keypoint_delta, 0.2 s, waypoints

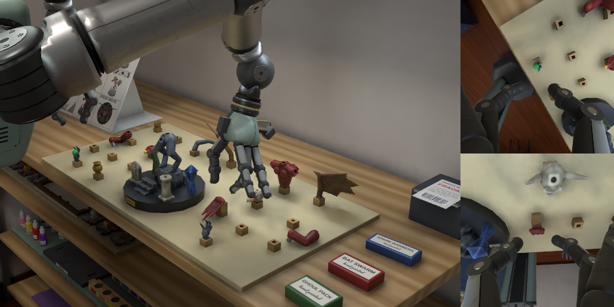R -12 549 1164, -26 94 -22, 66 1 -75, 41, tips 0 -30 145, 23 100 132, 0 29 146, -23 99 132. L -378 497 1406, 0 100 0, 98 0 20, 31, tips 0 25 145, 23 -103 129, 0 -24 147, -23 -103 129. Base. Camera 638, 0 39 92, 100 0 0

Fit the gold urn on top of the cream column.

R500500500498500503504500496t500500500i500504496m500500500r500504496 L531503464495501499504500501t500500500i500499500m500500500 B500499500
